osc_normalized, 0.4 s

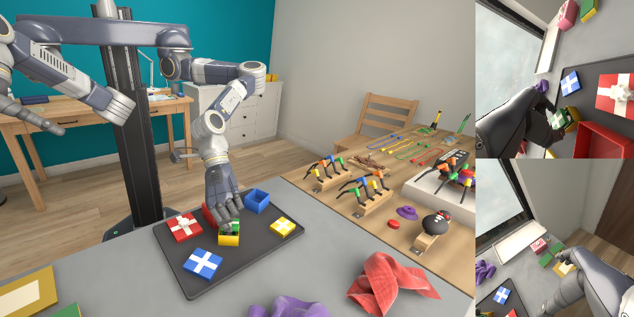R 582 -88 272, 24 62 -75, 72 -63 -29, 96, tips 15 -12 123, 21 106 124, 4 106 125, -13 107 122, -28 104 102. L 626 265 64, 14 36 -92, -94 35 0, 17, tips 15 -24 125, 15 -68 126, 6 -44 66, -10 -41 60, -21 -40 54. Base. Camera 1029 140 451, -84 29 -45, 31 95 4

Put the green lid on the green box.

[-0.001, 0.002, 0.001, 0.000, 0.000, 0.000, -1.00, 0.000, 0.000, 0.000, 0.000, 0.000, 0.000, 0.000, 0.000, 0.000, 0.000, 0.000, 0.000, 0.000, 0.000, 0.000, 0.001, -0.015, -0.017, -0.002, 0.005, 0.018, 0.96, 0.000, 0.000, 0.000, 0.000, 0.000, 0.000, 0.000, 0.000, 0.000, 0.000, 0.000, 0.000, 0.000, 0.000, 0.000, 0.000, 0.000, 0.000]
